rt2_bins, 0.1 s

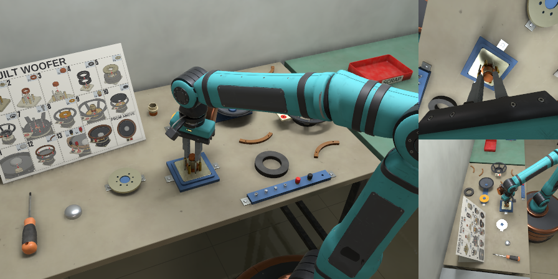R 404 267 73, 0 0 -100, 60 80 0, 21. Camera -450 467 901, 72 -21 -66, -25 -97 3

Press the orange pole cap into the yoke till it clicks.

0 128 128 126 128 128 128 254
